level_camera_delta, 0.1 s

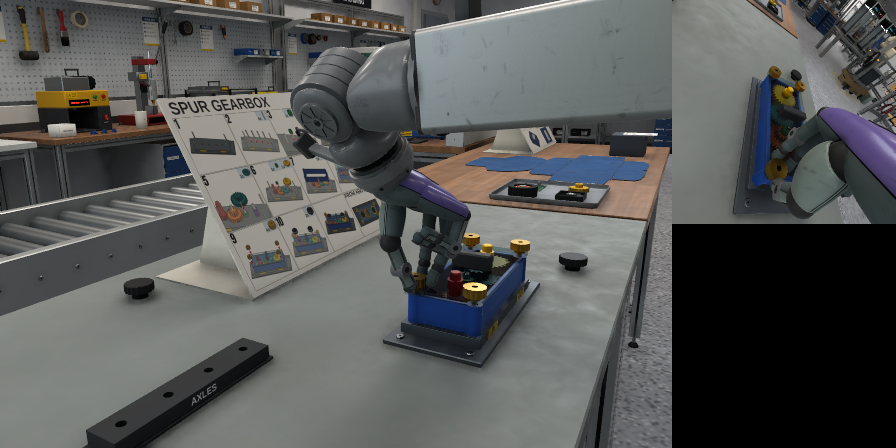R 87 214 587, 1 100 0, 84 -1 54, 14, tips 10 31 121, 24 62 122, 5 58 122, -8 29 64, -17 31 56. Base. Camera 1137, -1 25 97, 100 2 0

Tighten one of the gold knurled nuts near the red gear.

R499500501500500500486t516523490i497487496m500490495r500500499l501500501 B500500500
